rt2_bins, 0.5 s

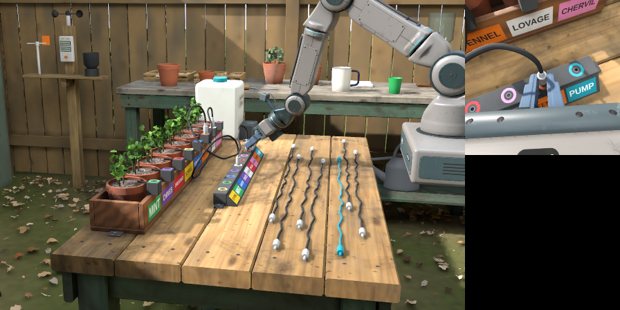R 643 -195 60, 71 -20 -68, -27 -96 1, 12. Base. Camera 325 1576 487, 20 -95 -25, -98 -21 1

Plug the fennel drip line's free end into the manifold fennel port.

0 127 129 117 130 131 128 254 128 128 128
